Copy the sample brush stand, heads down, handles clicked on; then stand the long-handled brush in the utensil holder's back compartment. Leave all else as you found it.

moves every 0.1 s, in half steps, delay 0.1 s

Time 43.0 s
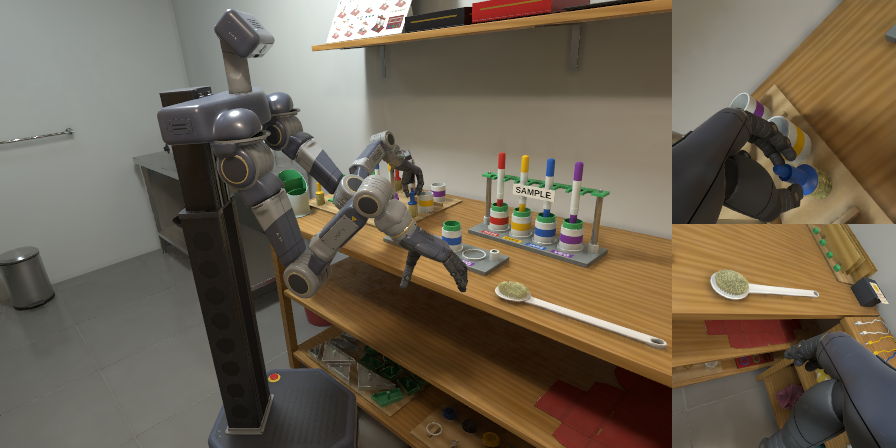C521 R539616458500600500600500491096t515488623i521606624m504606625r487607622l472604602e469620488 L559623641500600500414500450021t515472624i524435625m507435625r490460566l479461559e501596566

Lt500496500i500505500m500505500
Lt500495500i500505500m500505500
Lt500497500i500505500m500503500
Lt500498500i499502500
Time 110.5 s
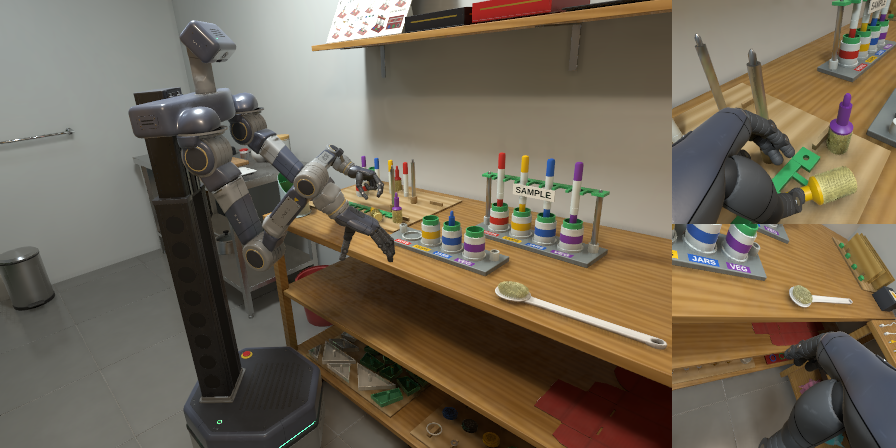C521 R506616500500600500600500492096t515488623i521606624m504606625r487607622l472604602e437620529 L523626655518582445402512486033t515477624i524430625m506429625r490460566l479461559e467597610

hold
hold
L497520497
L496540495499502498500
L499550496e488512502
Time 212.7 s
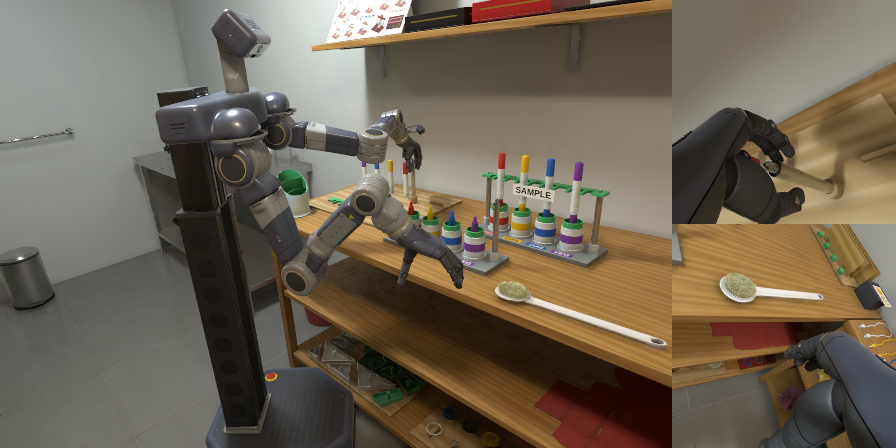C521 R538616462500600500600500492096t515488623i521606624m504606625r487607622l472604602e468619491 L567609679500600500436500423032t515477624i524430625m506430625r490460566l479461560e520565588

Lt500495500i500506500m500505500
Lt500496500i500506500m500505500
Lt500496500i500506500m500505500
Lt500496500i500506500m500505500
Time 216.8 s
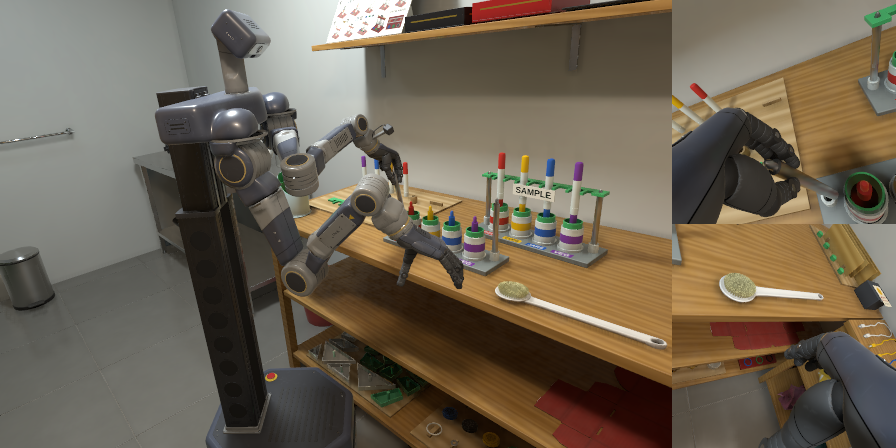C521 R538616462500600500600500492096t515488623i521606624m504606625r487607622l472604602e468619491 L539600604522596485436502423006t515465624i524444626m505443625r490457556l478458551e467569532

L484510509501498491500
hold
L499500503500500500500
L499500503
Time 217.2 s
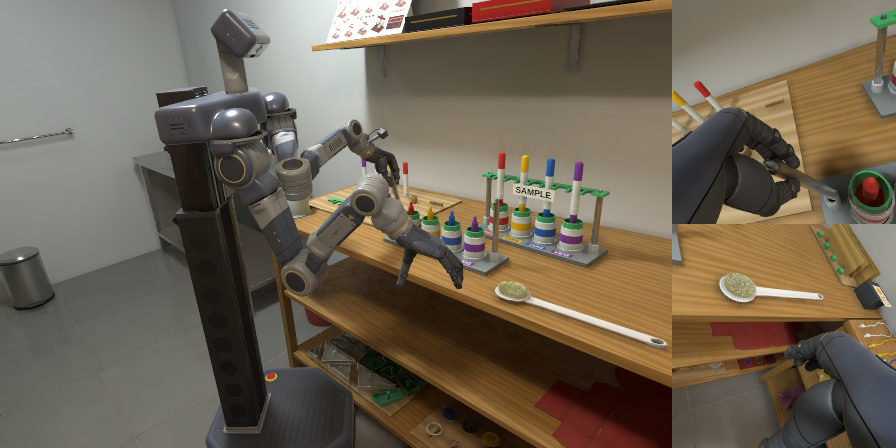C521 R538616462500600500600500492096t515488623i521606624m504606625r487607622l472604602e468619491 L538601605525596485437505423006t515465624i524444626m505443625r490457556l478458551e464571532

hold
hold
L495502504
L495506504
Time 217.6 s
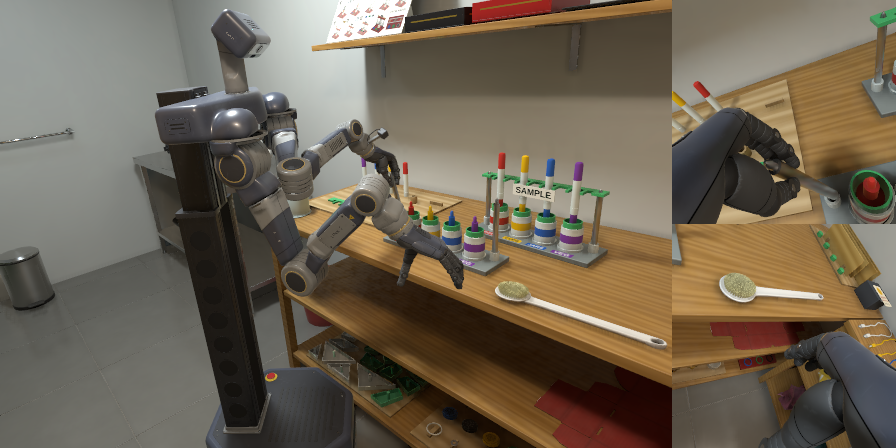C521 R538616462500600500600500492096t515488623i521606624m504606625r487607622l472604602e468619491 L537601606525596485437505423006t515465624i524444626m505443625r490457556l478458551e464571532

L493504504
L491502505
L492500507
hold
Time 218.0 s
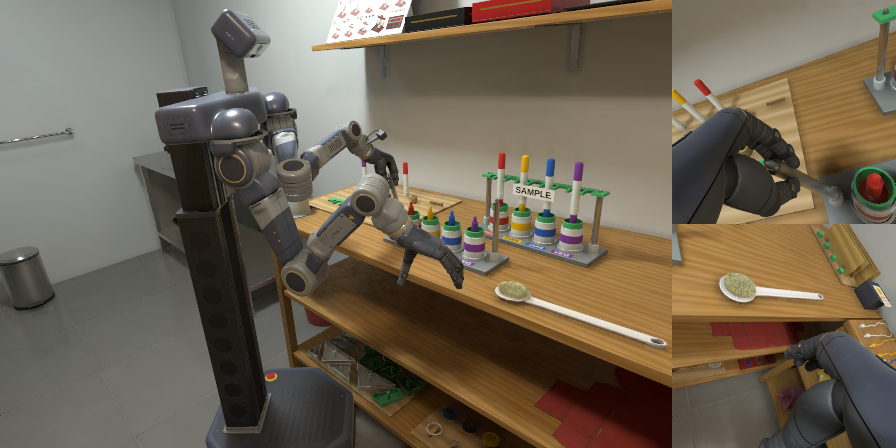C521 R538616462500600500600500492096t515488623i521606624m504606625r487607622l472604602e468619491 L536602606525596485437505423006t515465624i524444626m505443625r490457556l478458551e464572532

L500500500501500504500
L507500496504500507500
L513498489507500510500
L517498486511500513500
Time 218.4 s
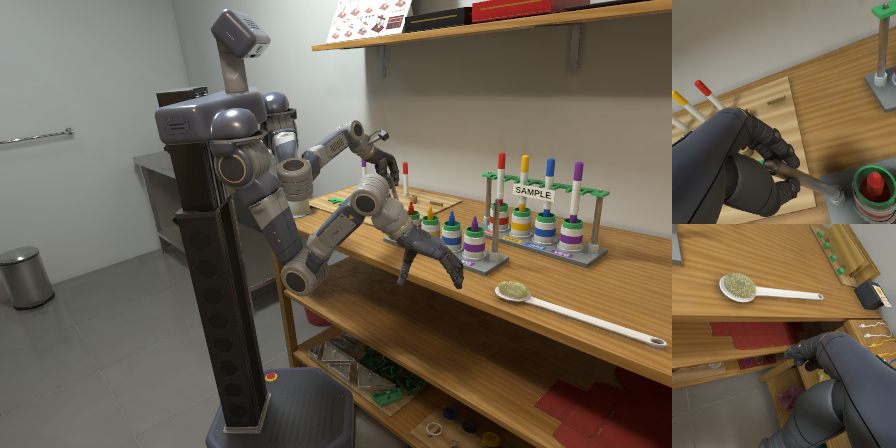C521 R538616462500600500600500492096t515488623i521606624m504606625r487607622l472604602e468619491 L538602605520597489437504423006t515465624i524444626m505443625r490457556l478458551e464572532

L520500485511500515500
L522502484511500515500
L520504485511500513500
L517508486510500511500
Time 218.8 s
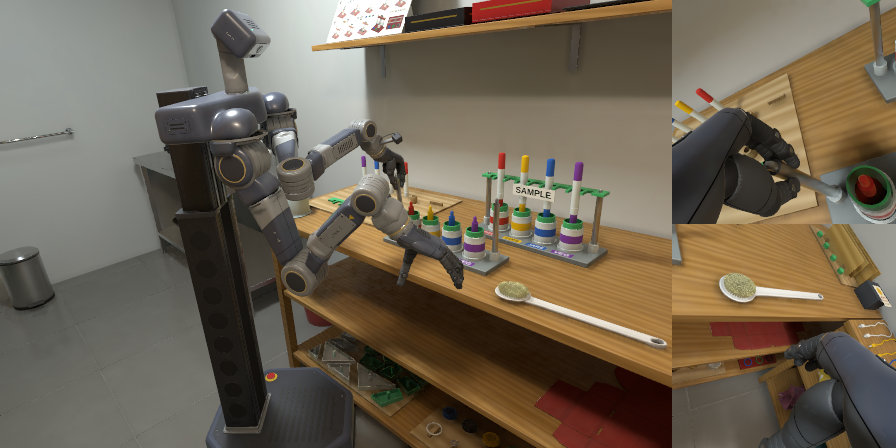C521 R538616462500600500600500492096t515488623i521606624m504606625r487607622l472604602e468619491 L542603602509600497436504423006t515465624i524444626m505443625r490457556l478458551e465572532

L508506493
hold
hold
Lt503484495i497511496
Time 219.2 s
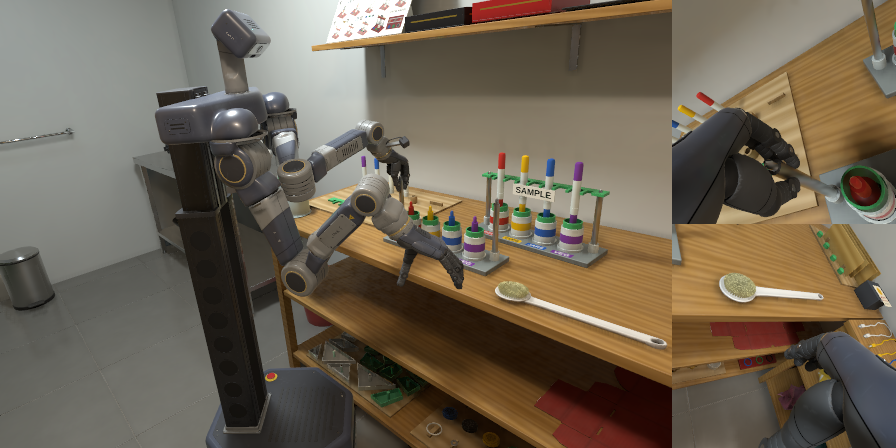C521 R538616462500600500600500492096t515488623i521606624m504606625r487607622l472604602e468619491 L543604601507600500436504423006t515465624i524444626m505443625r490457556l478458551e465572532

hold
L500502500501500502500
L504510499503500503500
L506514498e503502501
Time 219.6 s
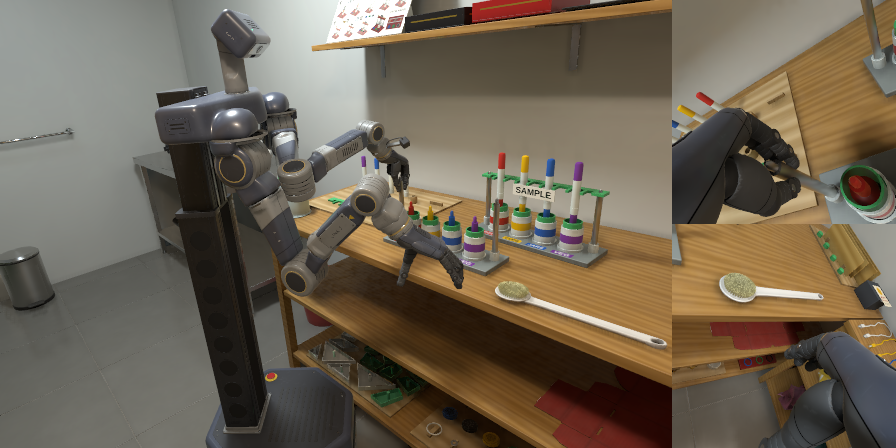C521 R538616462500600500600500492096t515488623i521606624m504606625r487607622l472604602e468619491 L544605600505600501436504423007t515466624i524444626m505444625r490457556l478458551e465573533

L502516499501500502500
L498510501
hold
hold
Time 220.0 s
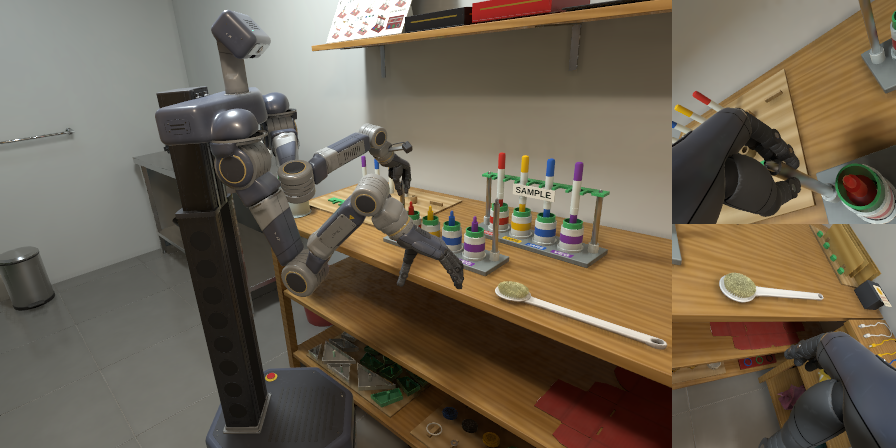C521 R538616462500600500600500492096t515488623i521606624m504606625r487607622l472604602e468620490 L544607600504600501436504423007t515466624i524444626m505444625r490457556l478458551e465573533

L499500503
hold
Lt501491497i499505498m500503498
Lt500501500i500501500m500501500
L496498501t500502500i500499500m500499500
Lt500502500i500497500m500497500
L499496503t500503500i500496500m500496500
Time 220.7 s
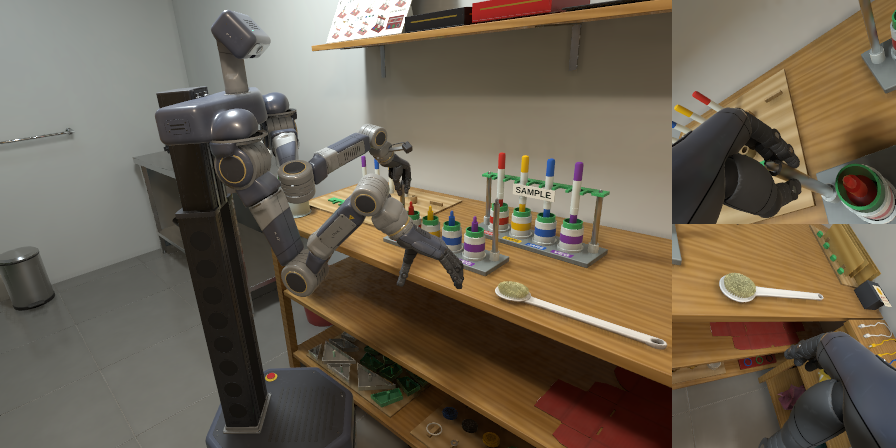C521 R538616462500600500600500492096t515488623i521606624m504606625r487607622l472604602e468620490 L544607600504600501436504423010t515468624i524443626m505443625r490457556l478458551e465573533

L499496503t500507500i500489500m500491500r500501502l500501501
L499490503t500509500i500488500m500489500r500503503l501503503
L498478501t500506500m501491500r500502506l500501504
L498462501r500501504l500501503
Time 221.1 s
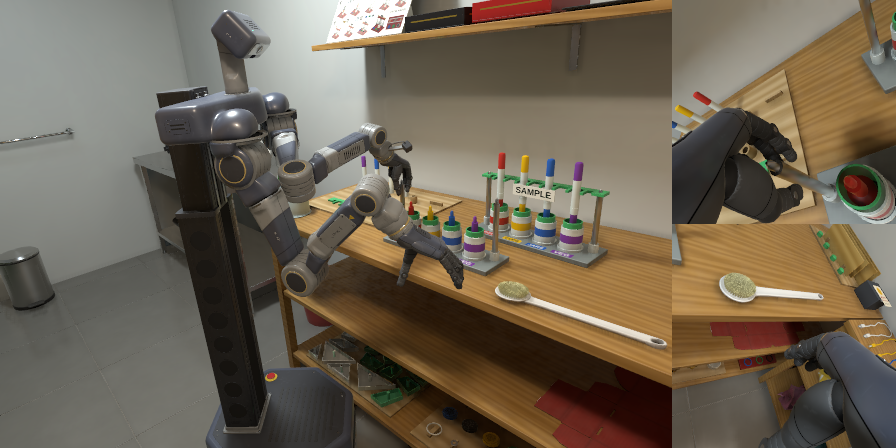C521 R538616462500600500600500492096t515488623i521606624m504606625r487607622l472604602e468620490 L544605600504600501436504423029t515476624i524431626m505432625r490459558l478460553e466572532

L497450503l501500505
L497450503r500500502
L499456503r500500502l501500504e511472496
L499470503r500500502l500500502
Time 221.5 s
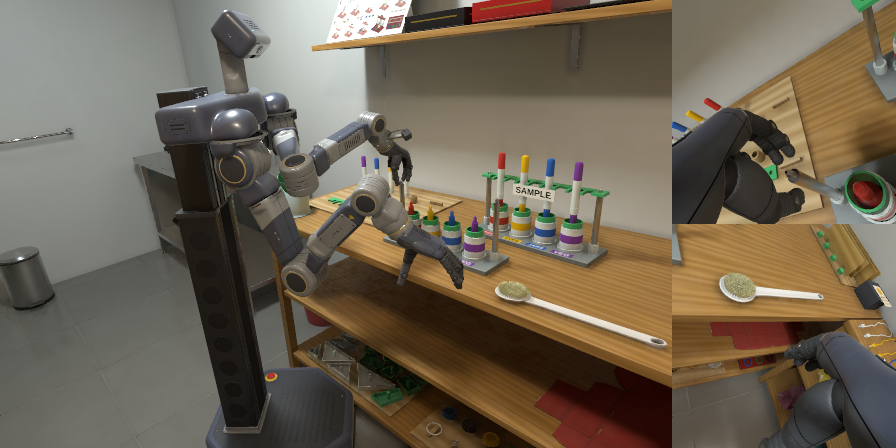C521 R538616462500600500600500492096t515488623i521606624m504606625r487607622l472604602e468620490 L544595600504600501436504423033t515477624i524429626m506429625r490460563l479461558e468567531

L499486503r500500502
Lr500500502
Li500500499
hold
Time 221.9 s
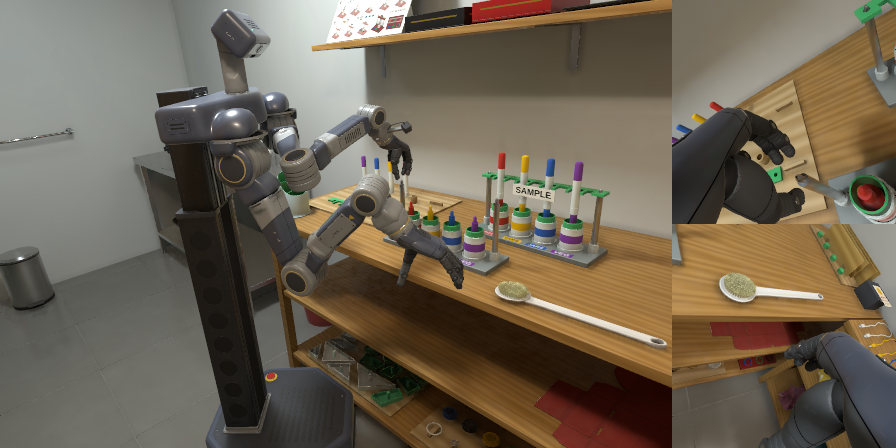C521 R538616462500600500600500492096t515488623i521606624m504606625r487607622l472604602e468619491 L544593600504600501436504423033t515477624i524429626m506429625r490460565l479461559e469565531

hold
Lt500504501i499494502m500505497
Lt500515502i497482503m499518485
Lt500527500i495472500m499527465
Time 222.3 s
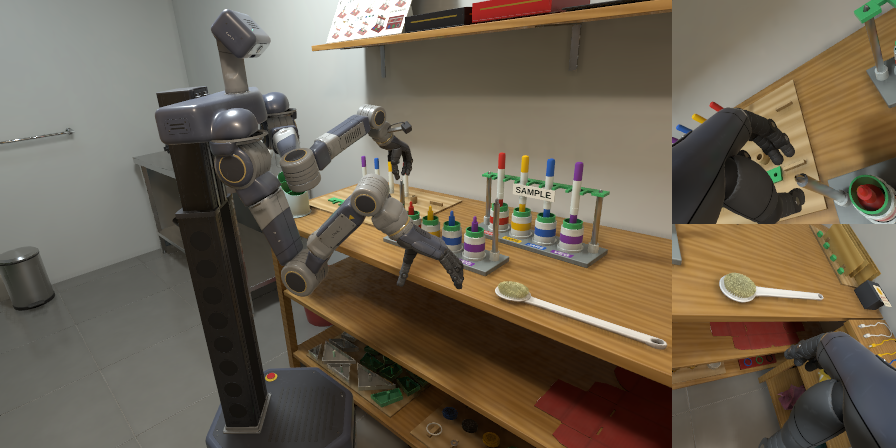C521 R538616462500600500600500492096t515488623i521606624m504606625r487607622l472604602e468619491 L544593600504600501436504423036t515480625i524425627m506433623r490460566l479461560e469565531

Lt500529498i494474497m500518462
Lt500520497i494484496m501507468
Lm501502486
Lm500501494
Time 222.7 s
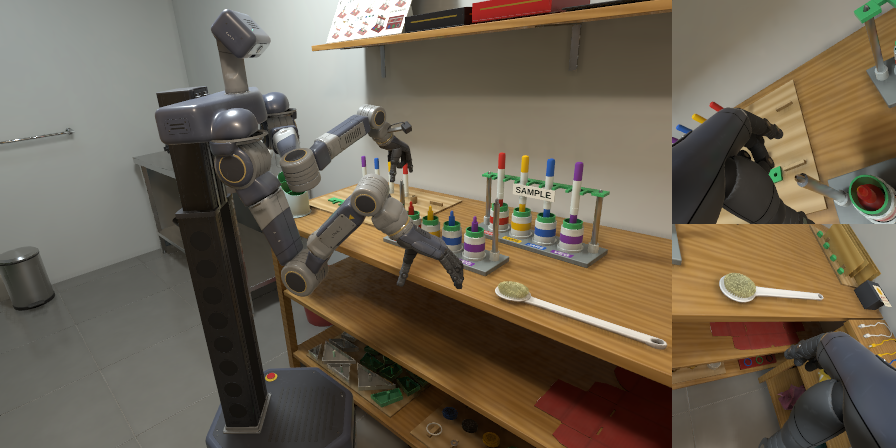C521 R538616462500600500600500492096t515488623i521606624m504606625r487607622l472604602e468619491 L544593600504600501436504423070t515511623i516396624m506456579r490460566l479461560e469565531

Lm500500497
L496502506t501496501i500505501
L487508525t501487501i500511501
L477518547t501485500i500513501
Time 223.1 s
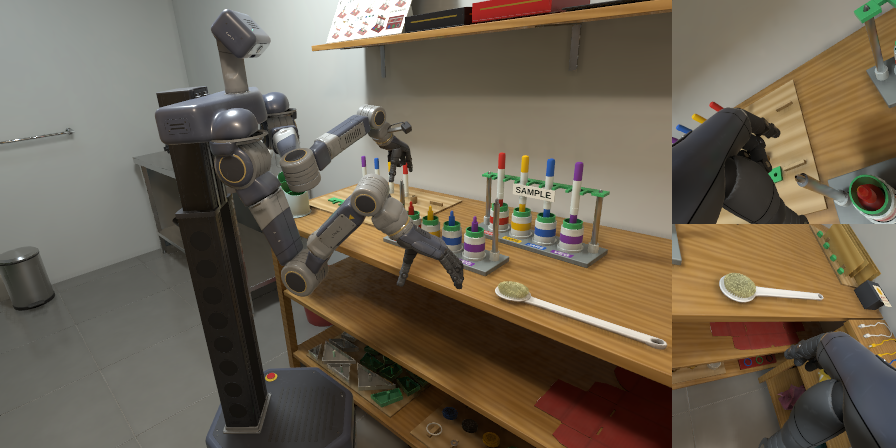C521 R538616462500600500600500492096t515488623i521606624m504606625r487607622l472604602e468619491 L544593601504600501436504423067t515509624i515398625m506456575r490460566l479461560e469566532

L472528568500502500500t500488496i500513493
L465536581500504500500t500490490i500513486e541502516
L463538588500506500500t500488484i501512484
L462538590498506501500t500489487i501510490
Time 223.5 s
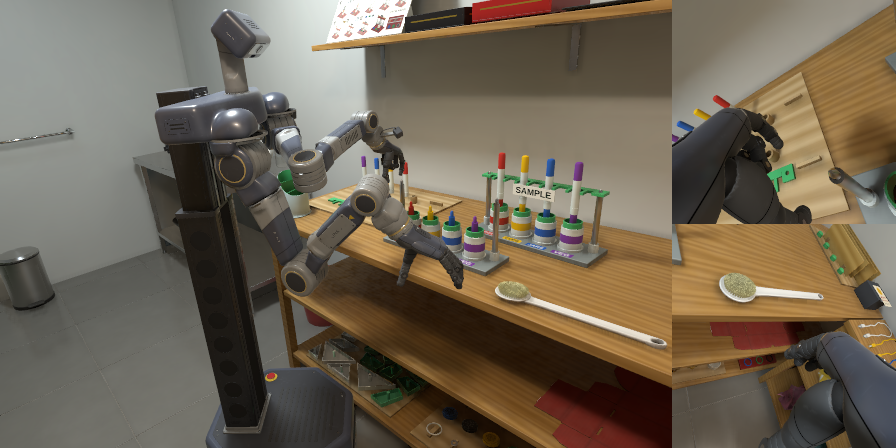C521 R538616462500600500600500492096t515488623i521606624m504606625r487607622l472604602e468620490 L538600616504600501434503425039t516491617i516418615m506456574r490460566l479461560e478567535

L462538590500506500500t501488492i501509496
L461538588501506502500t499499499i499500500m500500499
L461538588501508502500t501494498i501505498m500500497r500500498l500500498
L462538590501508502500t500497499i500503499m501500500r500500501l500501500
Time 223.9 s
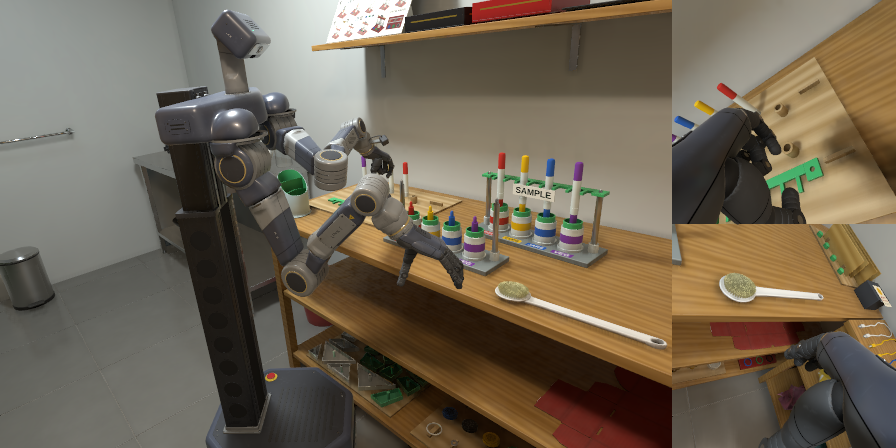C521 R538616462500600500600500492096t515488623i521606624m504606625r487607622l472604602e468620490 L530608635503600500431502428025t516481608i516426608m506456574r490460566l479461559e494572547

L462538590501508502500m500500501r500500501e570528587
L461540588500506500500i500502500m500500501r500500501l500500501
L461540586500506500500t500496498i501506498m500500497r500500497l501499498
L461540586501508502500t500500499i500501500m500500501r499500500l500499500
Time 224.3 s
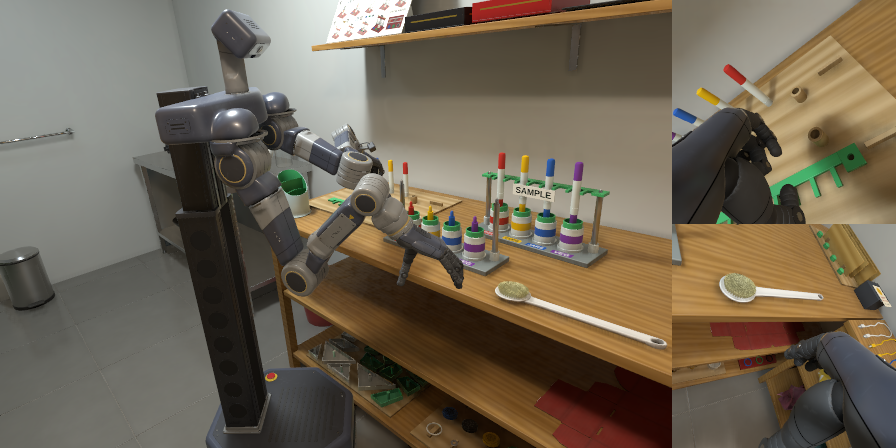C521 R538616462500600500600500492096t515488623i521606624m504606625r487607622l472604602e468620491 L522617655502600500427501431018t516477606i517431607m506456574r490460566l478461559e508580568

L462544586501506502500t500501501i499497501r500500501l500500501e527534603
L465550581500504500500m500500502e516530596
L470556571500504500500e504530578
L474560555e494530559
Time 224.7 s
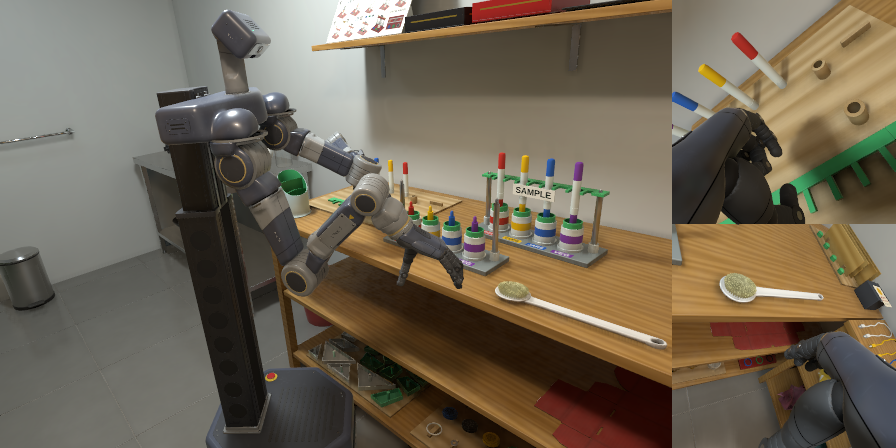C521 R538616462500600500600500492096t515488623i521606624m504606625r487607622l472604602e468620490 L515628673501600500424500435019t516476607i517429608m506456574r490460566l478461560e512587589

L483554531e490524528
L493542511
L498522501
hold
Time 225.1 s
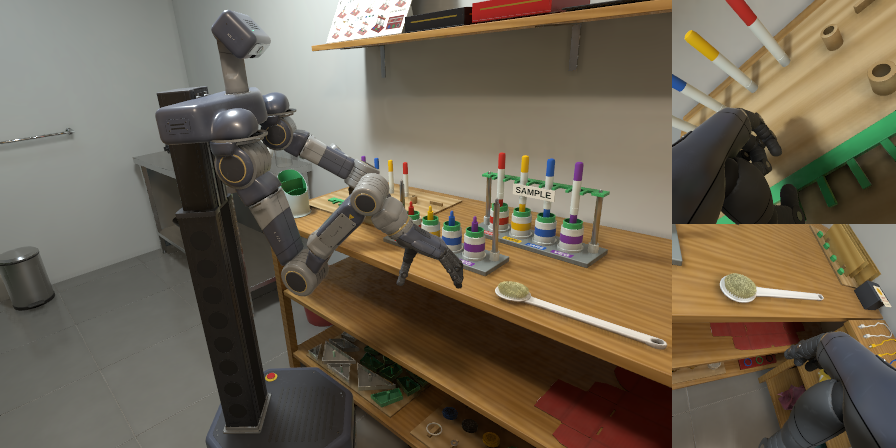C521 R538616462500600500600500492096t515488623i521606624m504606625r487607622l472604602e468620490 L512639679500600500424500435019t516477607i517429608m506456574r490460566l478461560e510591592

hold
hold
L498498501
hold
L498510501500502500500
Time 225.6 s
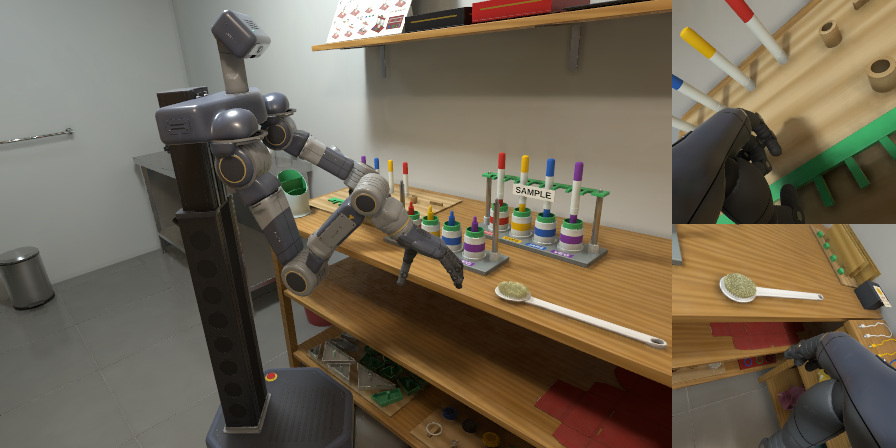C521 R538616462500600500600500492096t515488623i521606624m504606625r487607622l472604602e468620490 L512639679500600500424500435019t516477607i517429608m506456574r490460566l478461560e510591592

L496528499501502502500
L496534499
L498530501
L498522501
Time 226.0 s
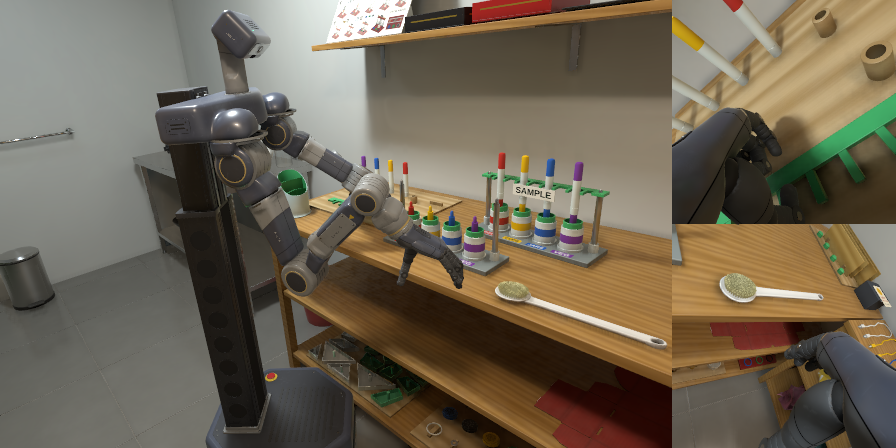C521 R538616462500600500600500492096t515488623i521606624m504606625r487607622l472604602e468620490 L512645679499600500423500436019t516477607i517429608m506456574r490460566l478461560e508594592

L499516498
L497510499
hold
hold
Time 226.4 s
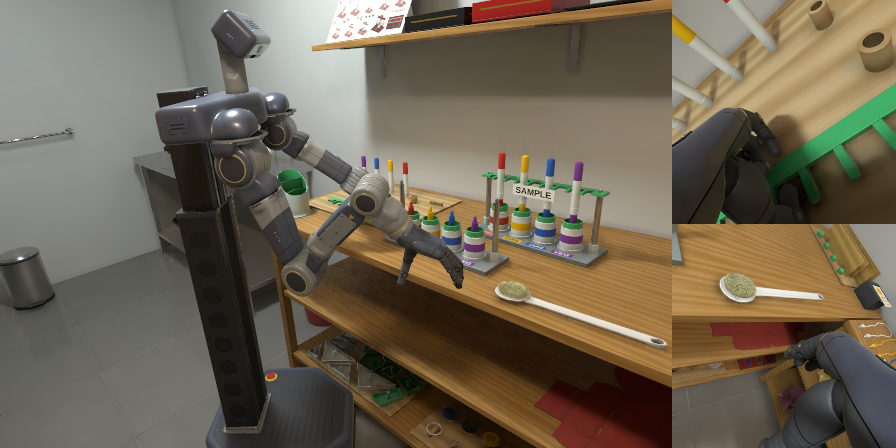C521 R538616462500600500600500492096t515488623i521606624m504606625r487607622l472604602e468620490 L512647679500600500423500436019t516477607i517429607m506456574r490460566l478461560e507595591

Lt501495500i500505501
hold
hold
L497502499i500505500
Li501505500
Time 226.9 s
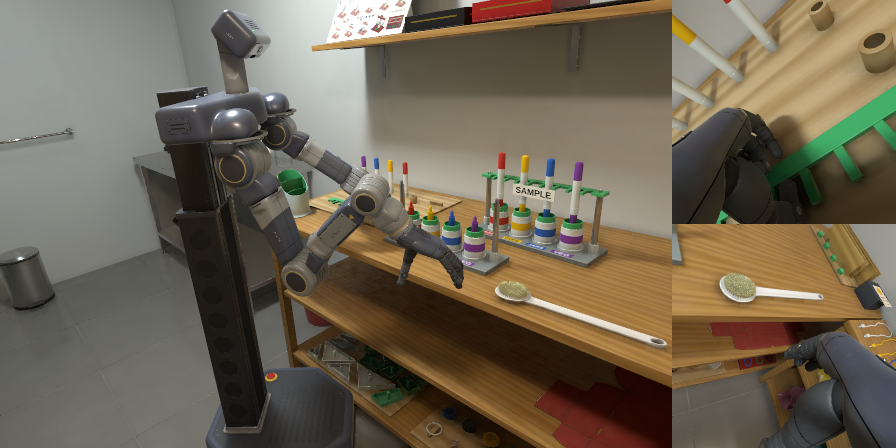C521 R538616462500600500600500492096t515488623i521606624m504606625r487607622l472604602e468620490 L512647679500600501423500436012t517472607i517433608m506457574r490460566l478461560e507595591

L497500499t500498500i501505500
Lt500497499i500505500
Li500505500
Lt500500499i500501499
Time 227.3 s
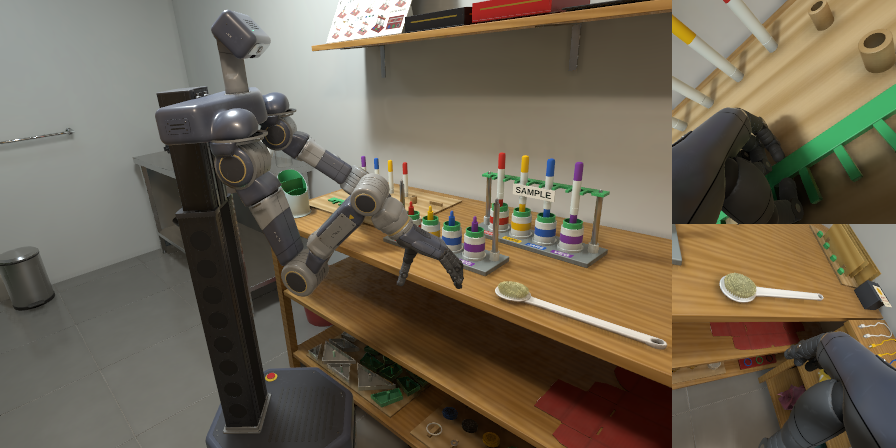C521 R538616462500600500600500492096t515488623i521606624m504606625r487607622l472604602e468620490 L512647679500600500423500436008t517470607i518439608m506457574r490460566l478461560e507595591

Lt500498498i500503498m500500498r500500498l500500498
Lt501495497i501505497m500500497r500500497l501500497
Lm500500497r500500497
L498500501t500495499i501506498m500500497r500500497l501499497
Lt500495498m500500497r500500497
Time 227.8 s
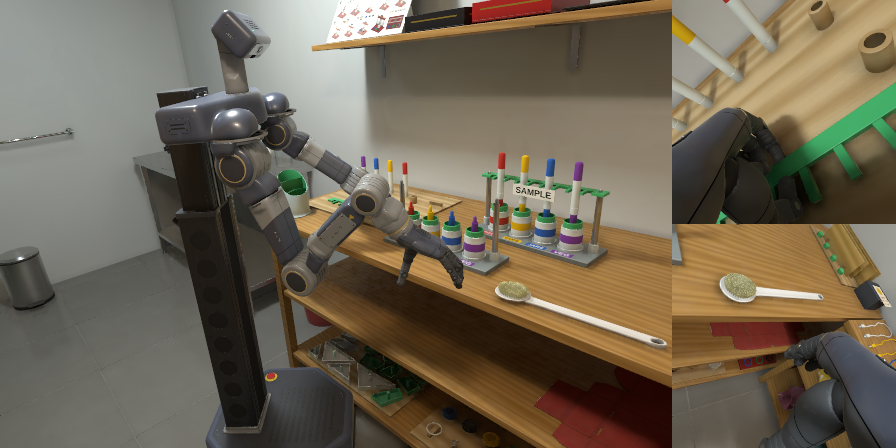C521 R538616462500600500600500492096t515488623i521606624m504606625r487607622l472604602e468620490 L512647679500600500423500436007t518469606i518438607m506456571r490460563l479461557e507595591

L498502501m500500497r500500497l500500498
Li501507497m500500497r500500497l500500498
hold
Lm500500497r500499497l500499498
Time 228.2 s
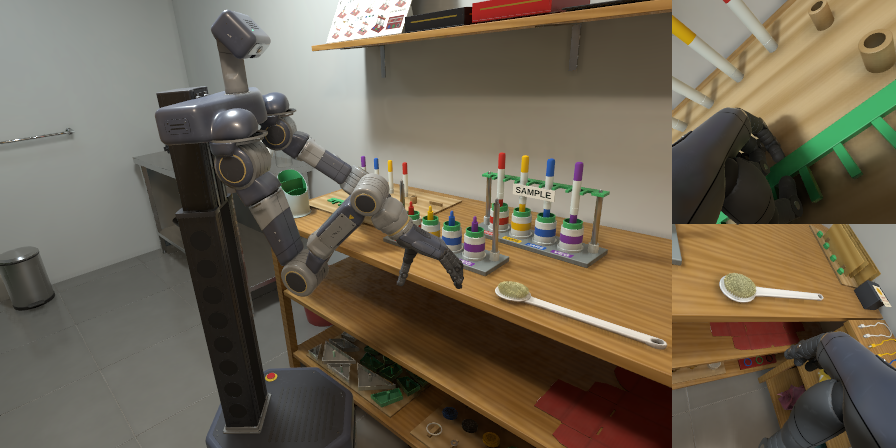C521 R538616462500600500600500492096t515488623i521606624m504606625r487607622l472604602e468620490 L512647679500600500423500436007t518469606i518438608m507456567r490460559l479460553e507595591

hold
L497500499m500500497l500499498
Lm500499498r499499499
hold
hold
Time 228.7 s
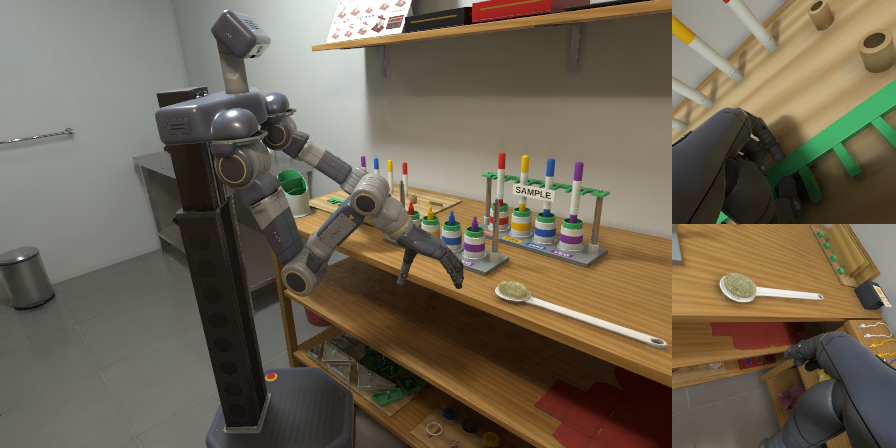C521 R538616462500600500600500492096t515488623i521606624m504606625r487607622l472604602e468620490 L512647679500600500423500436007t518469606i518438608m507456563r490458557l478459551e507595591

L500486500m500499499r500498499l500499499
L500468500
L503450495
L513438487e518472490
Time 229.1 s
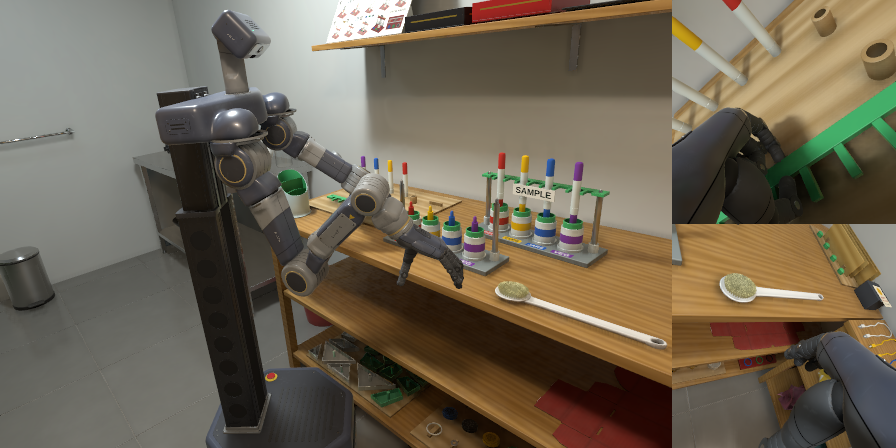C521 R538616462500600500600500492096t515488623i521606624m504606625r487607622l472604602e468620490 L512641679500600500423500436008t518469606i518438608m507455562r490457556l478458550e509593591

L529434472e518464471
L545436456e512462452
L559442443e504462434
L568450436e497460425
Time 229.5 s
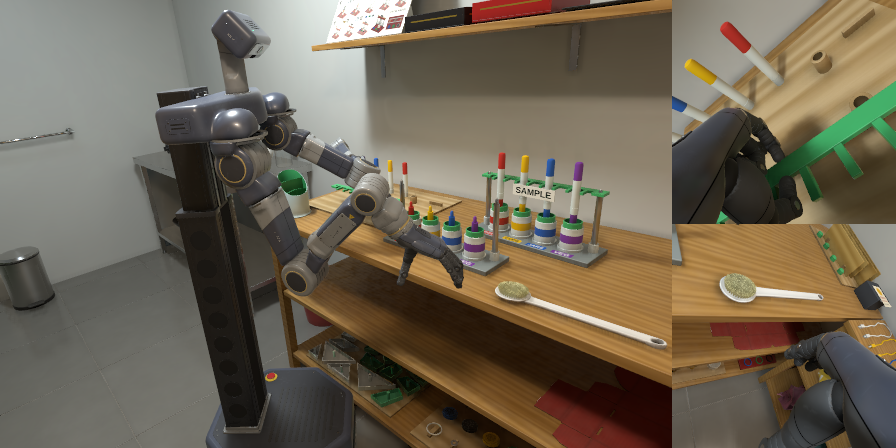C521 R538616462500600500600500492096t515488623i521606624m504606625r487607622l472604602e468620490 L522628670500600500423500436008t518469606i518438608m507455562r490457556l478458550e511585581

L571458433
L573462432
L572464430
L571464427e475468437
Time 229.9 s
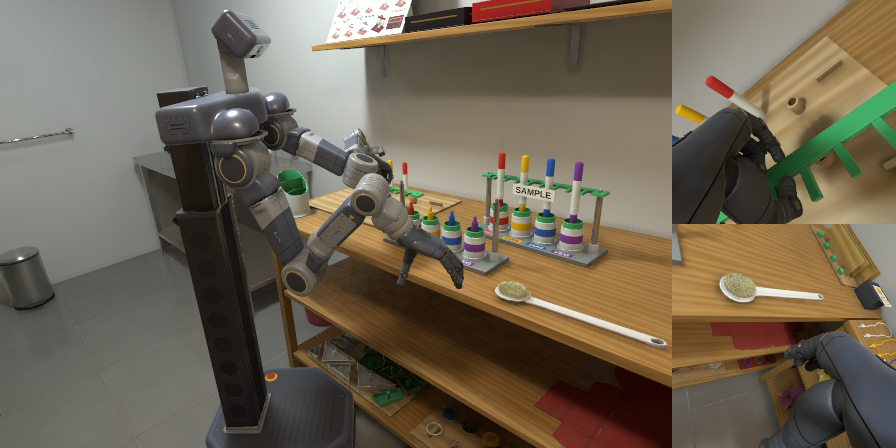C521 R538616462500600500600500492096t515488623i521606624m504606625r487607622l472604602e468620490 L538620655500600500423500436008t518469606i518438608m507455562r490457556l478458550e507578565

L568464423e474464439
L563464421
L558464418
L555464415
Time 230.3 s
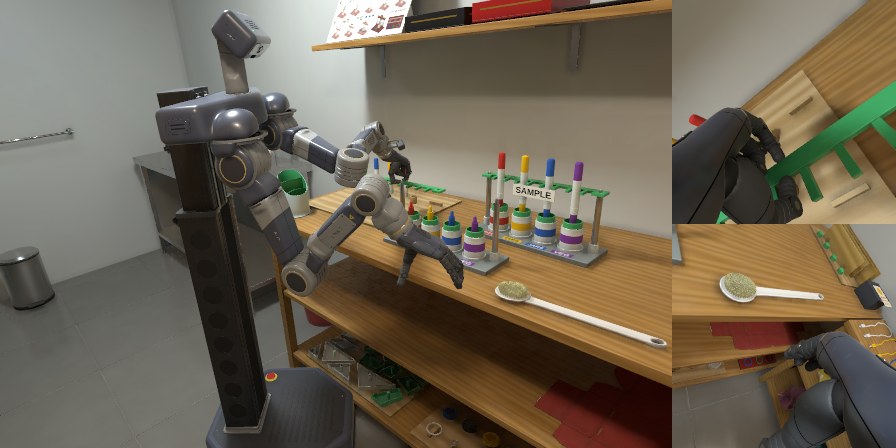C521 R538616462500600500600500492096t515488623i521606624m504606625r487607622l472604602e468620490 L552612637500600500423500436008t518469606i518438608m507455562r490457556l478458550e500572553

L550464413e466476459
L545464410e467476462
L538462408e466480465
L533464405e465486469
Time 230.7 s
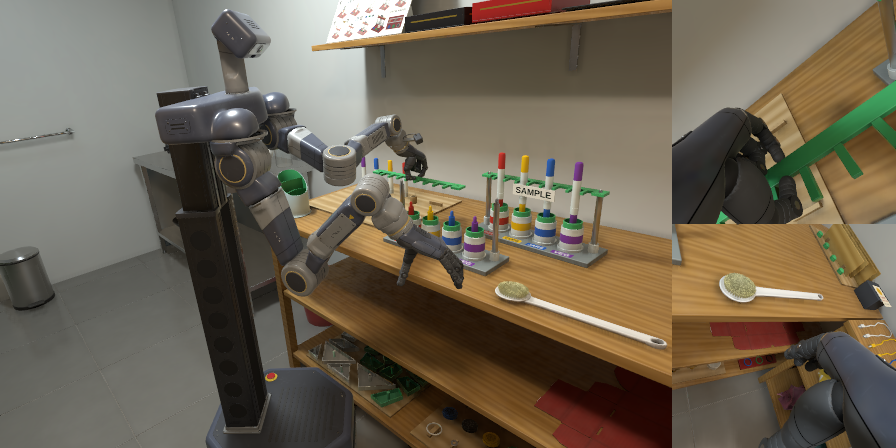C521 R538616462500600500600500492096t515488623i521606624m504606625r487607622l472604602e468620491 L562604617500600501423500436008t518469606i518438608m507455562r490457556l478458550e492567543

L528464403e466488473
L523466402e467490475
L521466401e470486478
L521466403
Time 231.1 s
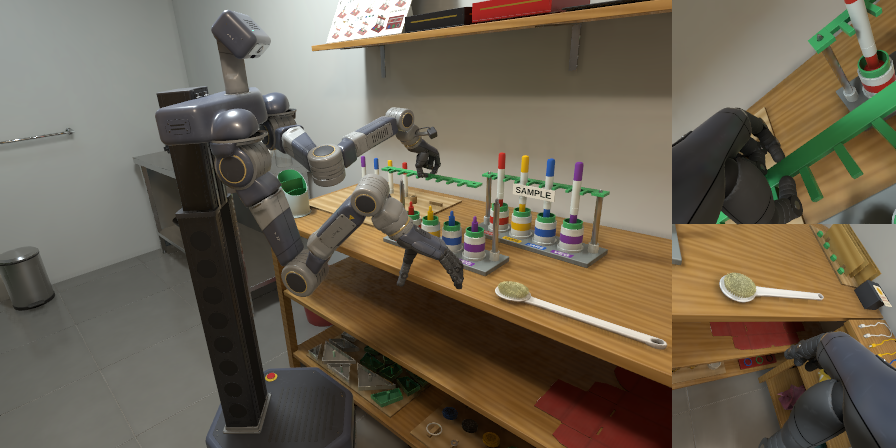C521 R538616462500600500600500492096t515488623i521606624m504606625r487607622l472604602e468620490 L568596595500600501423500436008t518469606i518438608m507455562r490457556l478458550e484565538

L518470406
L517478410
L515492424t499496498
L511506437e492498496
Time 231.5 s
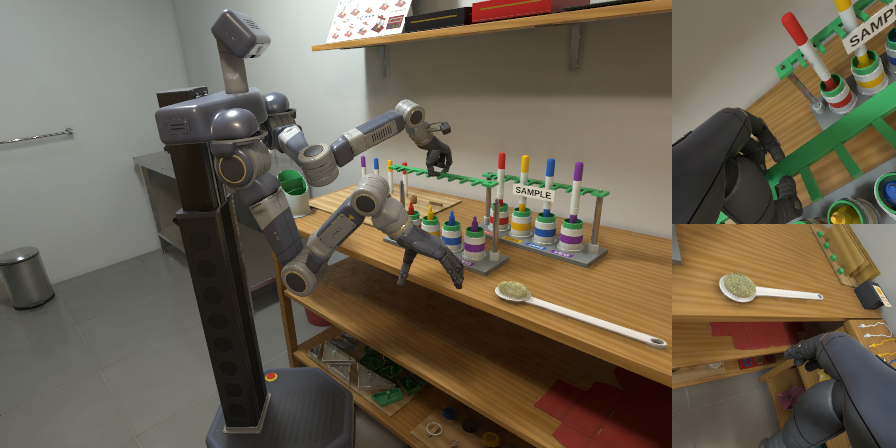C521 R538616462500600500600500492096t515488623i521606624m504606625r487607622l472604602e468620491 L572592575500600501423500436008t518469606i518438608m507455562r490457556l478458550e480564535

L506518460
L502524480
L501518496
hold
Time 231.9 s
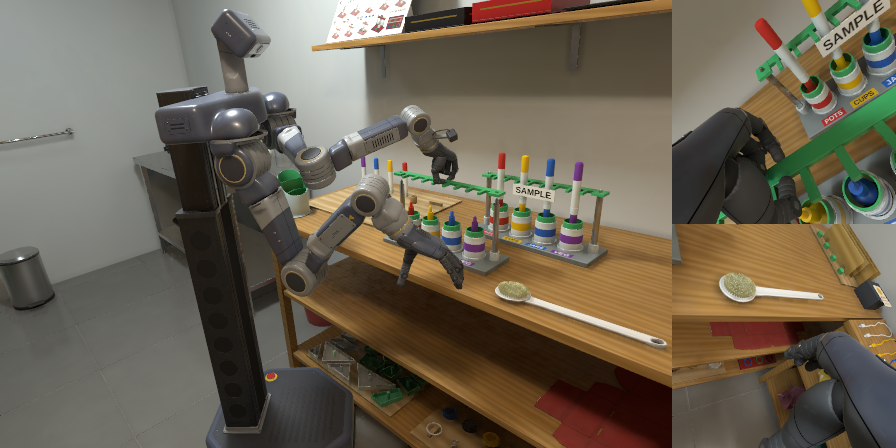C521 R538616462500600500600500492096t515488623i521606624m504606625r487607622l472604602e468619491 L573596569500600501423500436008t517469607i518438608m507455562r490457556l478458550e478566535

hold
hold
L496498501
hold
L499504504499500498500
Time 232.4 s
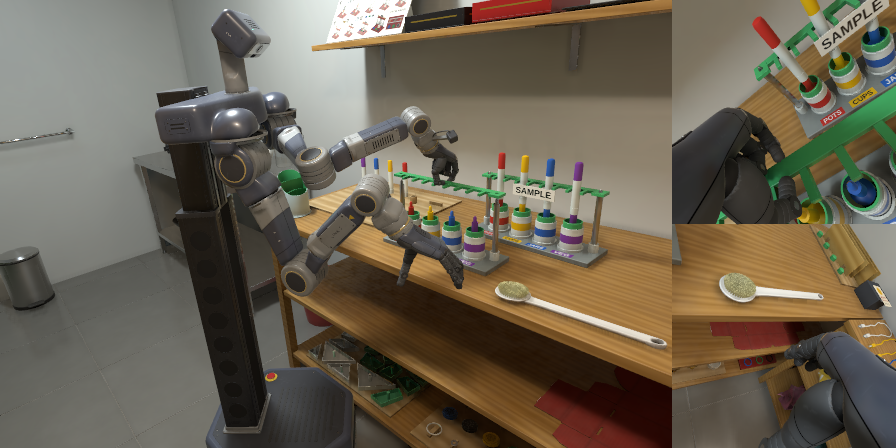C521 R538616462500600500600500492096t515488623i521606624m504606625r487607622l472604602e468619491 L573596569500600500423500436008t517469607i518438608m507455562r490457556l478458550e478566535

L500508506499500496500
L500510506498500494500
L497508505
L497508503
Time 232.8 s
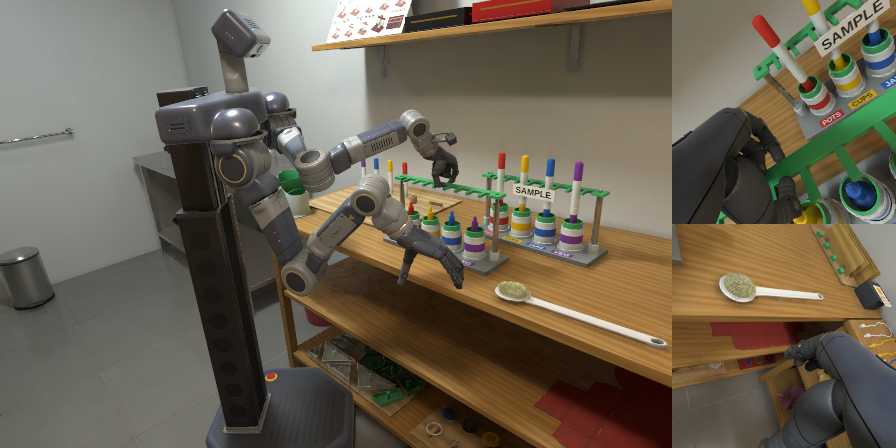C521 R538616462500600500600500492096t515488623i521606624m504606625r487607622l472604602e468619491 L573599570503600500423502436008t517469607i518438608m507455562r490457556l478458550e477568535

L498510501
L498510501
L499510503
L499510503
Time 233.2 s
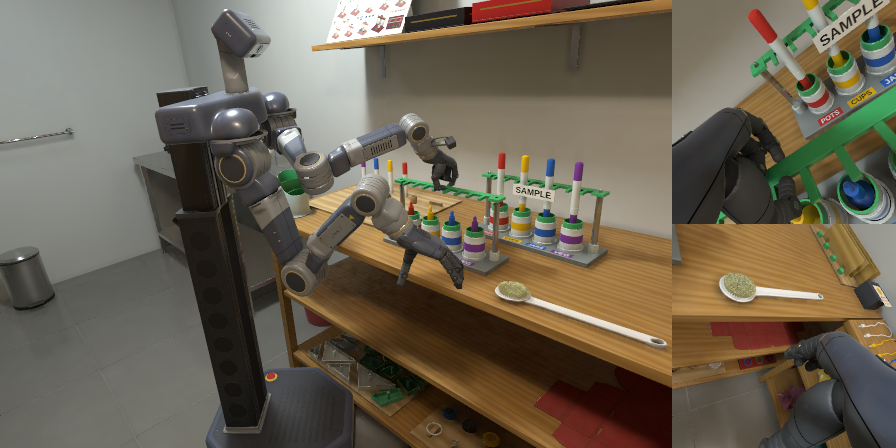C521 R538616462500600500600500492096t515488623i521606624m504606625r487607622l472604602e468619491 L573601569503600499423502436008t517469607i518438608m507455562r490457556l478458550e477570535

L497510503
L497510503
Li501508496
hold
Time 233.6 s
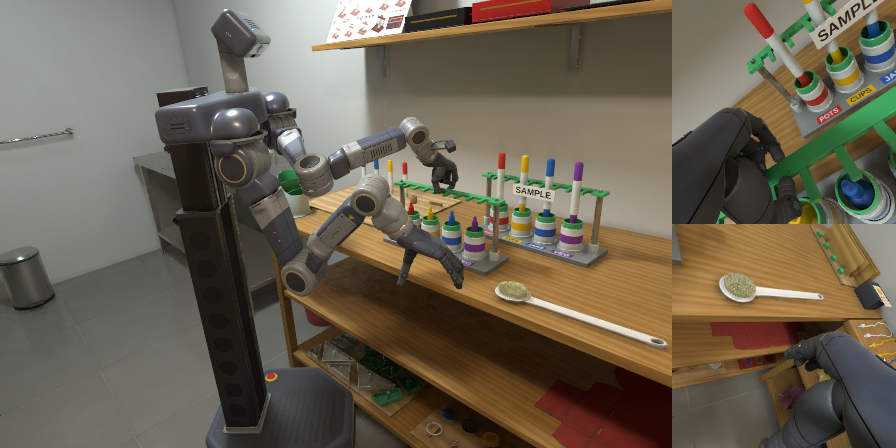C521 R538616462500600500600500492096t515488623i521606624m504606625r487607622l472604602e468619491 L573603570503600500423502436008t517469606i518438608m507455562r490457556l478458550e477571536

hold
Lt500498499i501505498
Lt500499500i500501500
L498498501t500501500i500499500
Lt500503500i500497500
L499498503t500504500i500496500
L499496503t499506500i499494500m500501502r500501501l500501501
